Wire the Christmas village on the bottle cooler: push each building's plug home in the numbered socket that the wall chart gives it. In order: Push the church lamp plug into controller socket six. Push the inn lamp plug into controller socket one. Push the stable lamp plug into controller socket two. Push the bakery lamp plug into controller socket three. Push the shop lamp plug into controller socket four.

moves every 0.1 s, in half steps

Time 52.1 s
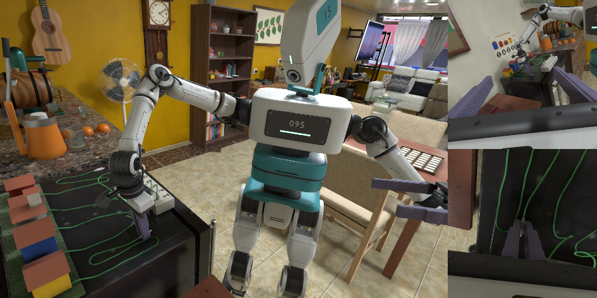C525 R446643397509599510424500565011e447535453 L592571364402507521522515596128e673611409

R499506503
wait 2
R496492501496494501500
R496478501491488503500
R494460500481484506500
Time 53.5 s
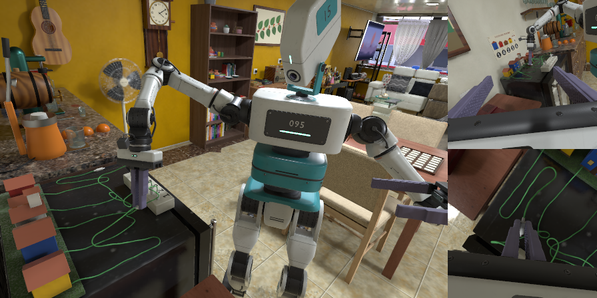C525 R442620403502595468406512531011e441535497 L592571364402507521522515596128e673611409

R496472527476484504500e524494576
R494472532476486504500e534480575
R492472539474486505500e540484581
R491474543472486503500e544494586
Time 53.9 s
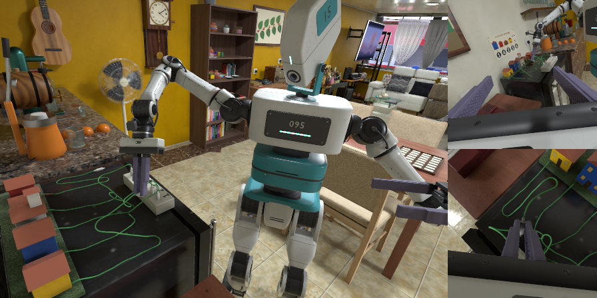C525 R441614410504587450403514517011e448532515 L592571364402507521522515596128e673611409

R493478547469486502500e549506587
R492480549467488503500
R490486552468490505500
R490490552468490505500
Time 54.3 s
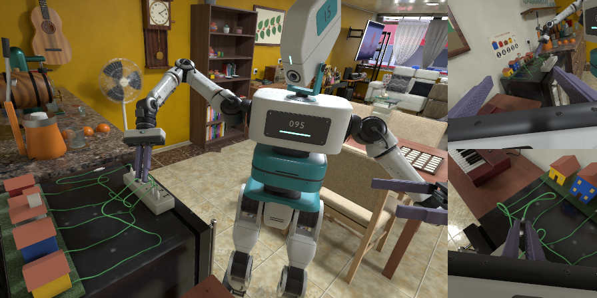C525 R439609421507571430401515505011e459538535 L592571364403507521522515596128e673611409

R492496551468492505500
R492502551468494505500
R493508549466496505500
R494512544467498507500
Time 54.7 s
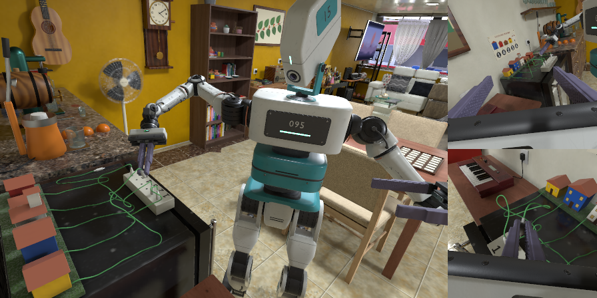C525 R437609432508551414401512497011e472558551 L592571364403507521522515596128e673611409

R495518542467500507500
R498524537467500507500e560590522
R500530530467500509500e535544509
R496536527470502510500e514512504
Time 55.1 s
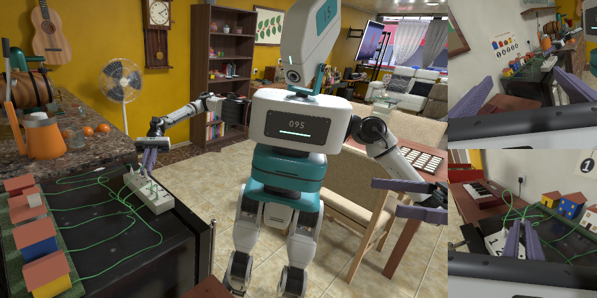C525 R437614440506526404400505496011e484576556 L592571364403507521522515596128e673611409

R494540521475504508500e504516499
R496540514484504508500e501524496
R498534507e496518495
R499526504e492508494
